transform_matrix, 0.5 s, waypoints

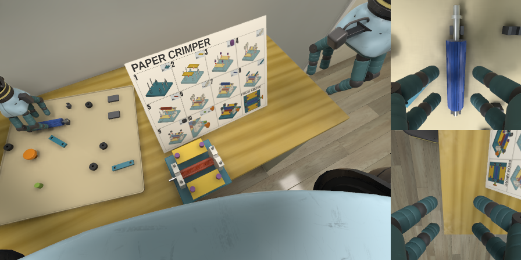R 323 -342 306, 0 0 -100, 97 24 0, 40, tips 19 -28 131, 19 28 131, -19 28 131, -19 -28 132. L 534 422 54, 0 0 -100, 100 1 0, 37, tips 19 26 131, 19 -27 131, -19 -26 131, -19 26 131. Base. Head -13 63. Camera 115 -14 601, 44 -10 -89, -22 -98 0
right matrix: -0.242 0.970 -0.001 0.323 0.970 0.242 -0.004 -0.342 -0.003 -0.002 -1.000 0.306; gripper: 0.040; thumb: 0.019 -0.028 0.131; index: 0.019 0.028 0.131; middle: -0.019 0.028 0.131; ring: -0.019 -0.028 0.132
left matrix: -0.006 1.000 -0.005 0.534 1.000 0.006 -0.004 0.422 -0.004 -0.005 -1.000 0.054; gripper: 0.037; thumb: 0.019 0.026 0.131; index: 0.019 -0.027 0.131; middle: -0.019 -0.026 0.131; ring: -0.019 0.026 0.131
base: 0.000 0.000 0.000
head: -0.221 1.101

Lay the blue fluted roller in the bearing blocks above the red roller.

right matrix: -0.242 0.970 -0.001 0.323 0.970 0.242 -0.003 -0.341 -0.002 -0.002 -1.000 0.306
left matrix: -0.005 1.000 -0.004 0.534 1.000 0.005 -0.004 0.420 -0.004 -0.004 -1.000 0.029; ring: -0.019 0.027 0.131
